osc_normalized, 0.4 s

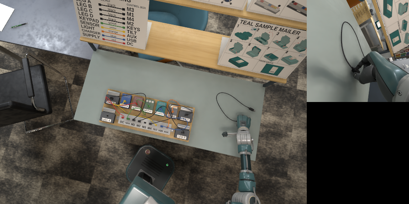R 675 -277 879, 22 -28 -93, 88 48 7, 0, tips 15 36 124, 16 58 125, 7 44 65, -10 41 57, -21 40 52. Base. Camera 304 144 2155, 13 10 -99, 54 -84 -1

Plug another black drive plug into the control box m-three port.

[-0.229, 0.086, 0.000, -0.003, 0.002, 0.553, 1.00, 0.000, 0.000, 0.000, 0.000, 0.000, 0.000, 0.001, 0.007, -0.009, 0.000, 0.003, -0.006, 0.000, 0.000, 0.000, 0.000, 0.000, 0.000]
